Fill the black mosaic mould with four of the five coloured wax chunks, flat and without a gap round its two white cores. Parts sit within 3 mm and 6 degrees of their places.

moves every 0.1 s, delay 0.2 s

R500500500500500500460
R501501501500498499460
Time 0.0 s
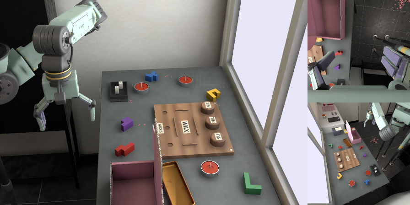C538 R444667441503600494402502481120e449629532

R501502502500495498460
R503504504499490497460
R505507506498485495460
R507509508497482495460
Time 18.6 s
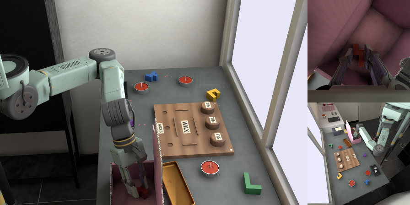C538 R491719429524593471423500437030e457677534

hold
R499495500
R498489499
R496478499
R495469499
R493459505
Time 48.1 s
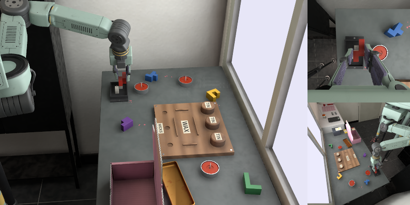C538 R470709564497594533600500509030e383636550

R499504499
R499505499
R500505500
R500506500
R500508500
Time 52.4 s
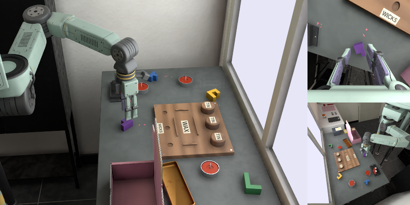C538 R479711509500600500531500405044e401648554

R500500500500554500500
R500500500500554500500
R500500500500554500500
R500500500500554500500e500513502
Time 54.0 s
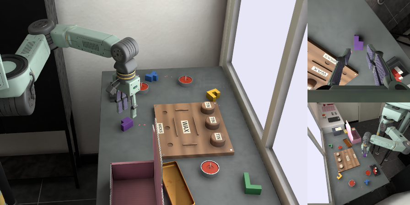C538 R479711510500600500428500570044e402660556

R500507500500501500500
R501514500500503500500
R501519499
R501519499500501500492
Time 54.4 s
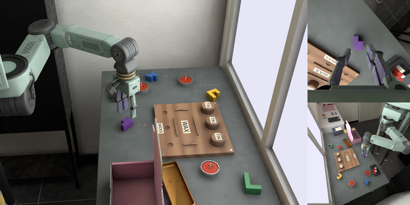C538 R479712510500600500430500571044e402662556

R499515499
R500508500
hold
hold
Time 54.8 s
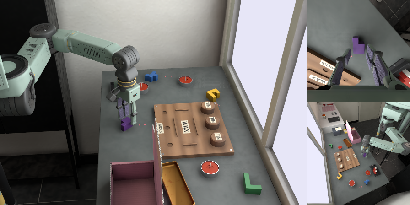C538 R479719509499600500431500572037e402665556

R500500500
R500500500500500499488
hold
R500500501500500500500
hold
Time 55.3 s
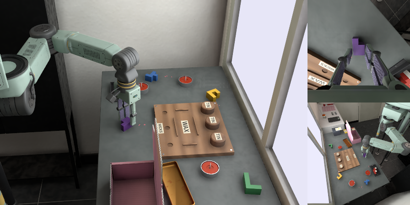C538 R479720509500600500431500572033e402665556

hold
R500500500500500500492
hold
hold
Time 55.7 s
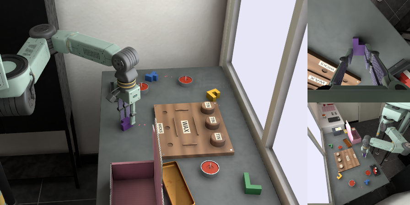C538 R479720510500600500431500572031e402665556

R500491500
R499481501500498499500
R498469504501493498500
R497464507502488496500e490486500
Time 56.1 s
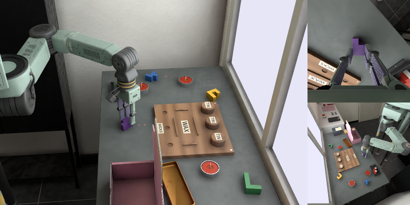C538 R479717510500600500431500572030e401663556

R495471511503484495500
R494483514503481494500
R494493516502480494500
R494497515502481494500
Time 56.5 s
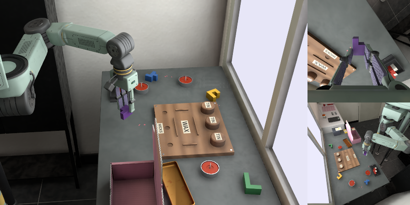C538 R478705513506600504419503559030e396658555

R494499516502481494500
R493499516502481494500
R494499517502480494500
R494498516501481494500
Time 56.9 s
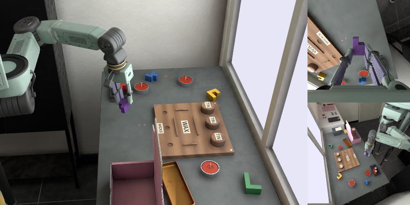C538 R475704519513599509407509535030e387658555

R494499516501481494500
R494499516500481494500
R494499517500481495500
R494499517500481495500
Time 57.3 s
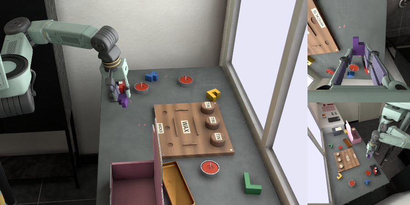C538 R473703526518597515402517508030e379658553

R494499517499481495500
R495499516499481495500
R495499517498481496500
R495500516498481497500e493505498
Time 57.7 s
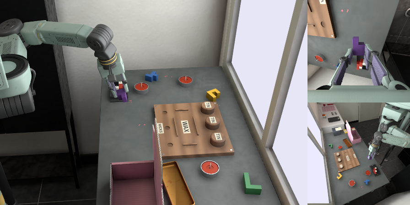C538 R470703533521596519405524482030e374659552

R494500517497481497500
R495500516497481497500
R495499517497481497500
R495501517497481498500
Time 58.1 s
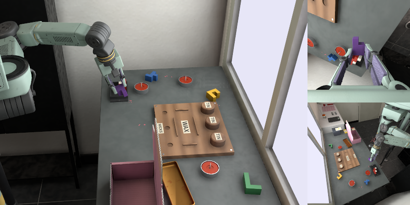C538 R468703540520596521414527456030e370661551

R494501517496482498500
R495501517495481499500
R495500517495481499500
R495501517495481499500
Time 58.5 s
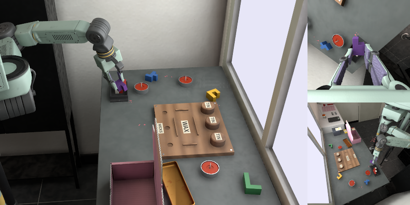C538 R466703547517596521430527434030e368662550

R495501517494481500500
R495502517494481500500
R495502518494481501500
R495502517494481501500
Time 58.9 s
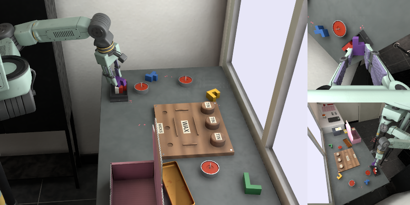C538 R464703554512598517451521415030e368662550

R496501517494481502500e505504503
R496503518494481502500
R495505518494481502500
R495507517494481503500e501481500
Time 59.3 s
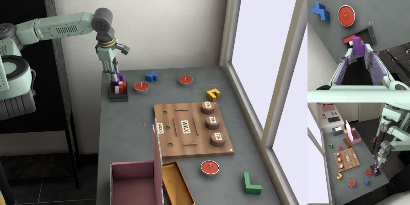C538 R462704561507599510475512404030e370663551

R496507514494481503500
R497507512495483503500
R498507506496489501500
R499506504
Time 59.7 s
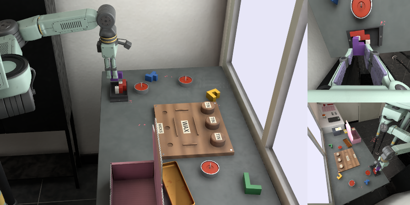C538 R460707567501600503502503400030e372659551

R500504501500499500500
hold
hold
hold
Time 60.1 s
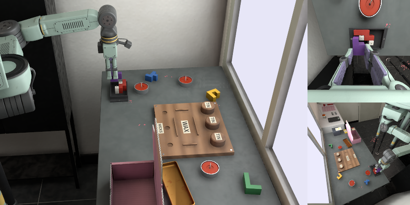C538 R460709569500600500509500400030e372660551

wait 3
R500502500
R500504500
R500505500499500500500
R500505500
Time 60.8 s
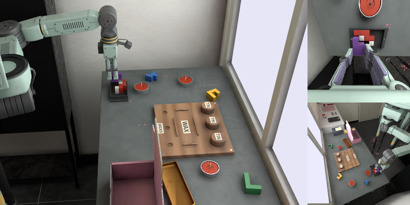C538 R460710569500600501509501400030e372660551

R500506500
R500508500
R500510500
R500512499
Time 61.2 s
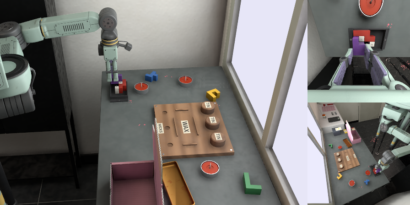C538 R460713569500600500509500400030e372661551

R500512499
R500511500
R500507500
R500504500
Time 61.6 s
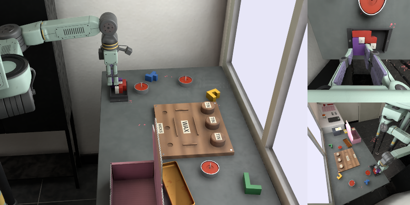C538 R460717569500600500509500400030e372664551

hold
hold
R500500500500500500510
R500500500500500500505
hold
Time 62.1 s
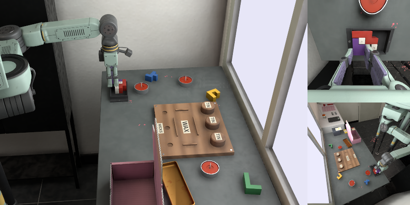C538 R460718569500600500509500400030e372664551

hold
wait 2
R500492500
R501482500501500500500
R507471498503499498500
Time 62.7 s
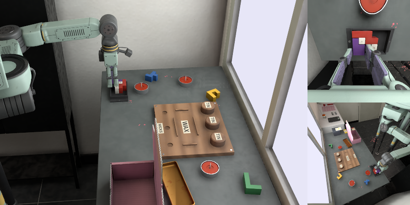C538 R460718569500600500509500400036e372664551

R514468496506497495525
R528477492509495492500
R541488489511494490500
R551498487510494489500
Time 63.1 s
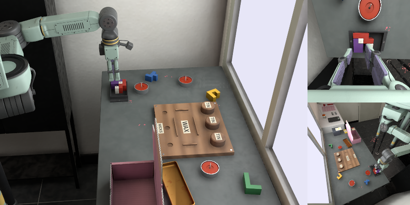C538 R464707568505600506512505401039e373658552

R555500487508494488500
R557501486506493489500e539506507
R558501487504493490500e544506506
R559501487501494492500e548505504
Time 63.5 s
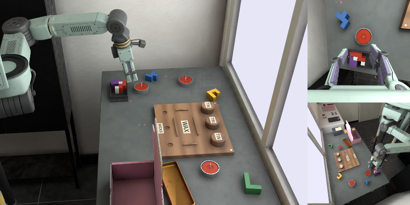C538 R484706562518596519522515404061e386658555

R558499488499495493500e548503502
R558501487497494495500
R558500488495494496500
R558502488494494498500
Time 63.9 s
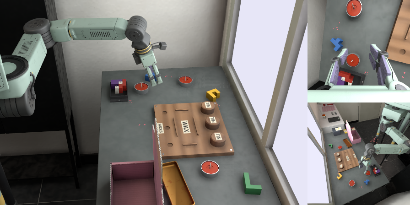C538 R508705557526594522532513406061e406659555

R559501489494494499500
R558502489495494500500
R558504489495494500500
R557506488496494501500
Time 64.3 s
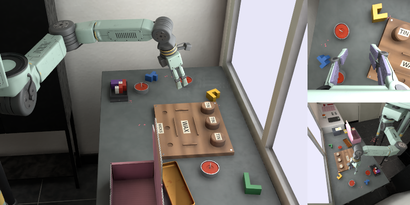C538 R532706552526595517540505409061e430660550

R550507490496494501500
R537506493498495501500
R522506497499496500500
R511504499
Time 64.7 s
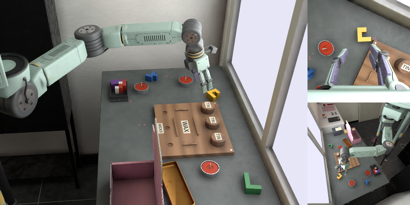C538 R554708548522597512548500412061e452659539

hold
R500501501
hold
hold
